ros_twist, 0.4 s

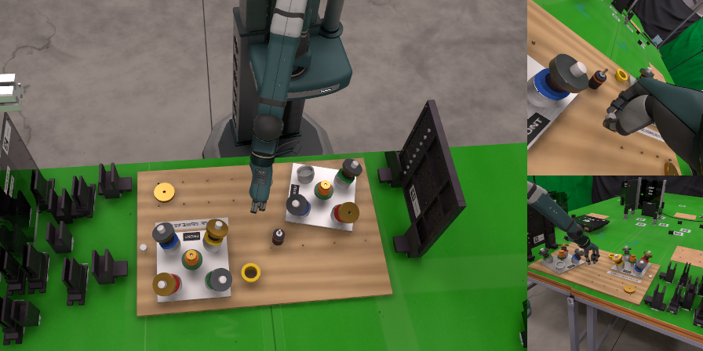R 521 -191 64, 1 -1 -100, 91 -41 1, 10, tips 16 32 124, 21 57 125, 4 58 125. Base. Camera 1157 -405 1448, -46 15 -88, 22 97 6

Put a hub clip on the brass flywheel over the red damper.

twist: {linear: {x: 0.000, y: 0.000, z: 0.006}, angular: {x: 0.00, y: 0.00, z: 0.00}}
gripper: {position: 0.000}
thumb: {thumb_x: 0.000, thumb_y: 0.000, thumb_z: 0.000}
index: {index_x: 0.000, index_y: 0.000, index_z: 0.000}
middle: {middle_x: 0.000, middle_y: 0.000, middle_z: 0.000}
cmd_vel: {linear: {x: 0.000, y: 0.000}, angular: {z: 0.000}}
